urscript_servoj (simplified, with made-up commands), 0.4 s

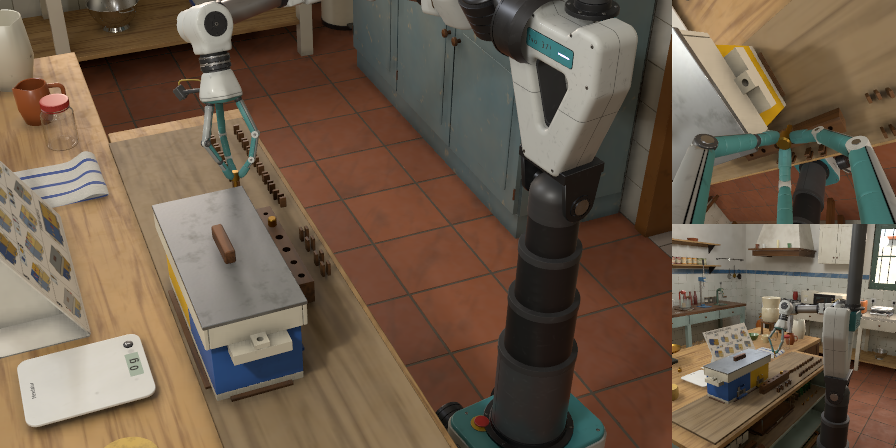R joints 60 80 -65 88 -74 79 -18, 480 -401 190, 5 37 -93, -92 -34 -19, 11, tips 0 -12 198, 11 7 198, -9 7 199. Torso joints 424. Base. Camera 1084 1137 1212, -39 -72 -57, -87 48 -2
servoj([1.0462, 1.3911, -1.1314, 1.5328, -1.2880, 1.3849, -0.3100])
rq_move(238)
set_thumb([0.000, -0.012, 0.198])
set_index([0.011, 0.007, 0.198])
set_middle([-0.009, 0.007, 0.199])
set_torso([0.424])
set_base([0.000, 0.000, 0.0000])

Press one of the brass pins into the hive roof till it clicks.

servoj([1.2045, 1.1588, -1.1404, 1.2811, -1.3705, 1.5154, -0.3004])
rq_move(197)
set_thumb([0.000, 0.017, 0.185])
set_index([-0.027, -0.016, 0.176])
set_middle([0.028, -0.016, 0.177])
set_base([0.000, 0.000, -0.0006])
